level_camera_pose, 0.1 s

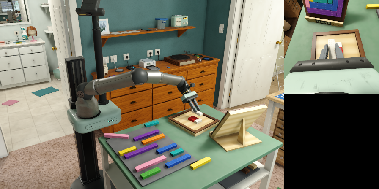R 347 691 1340, 45 68 -58, -79 -1 -61, 23. Base. Camera 783, -1 40 92, 100 2 0
R587673585545568442421499439023 B500500500

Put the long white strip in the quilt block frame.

R591676587545567441421500439012
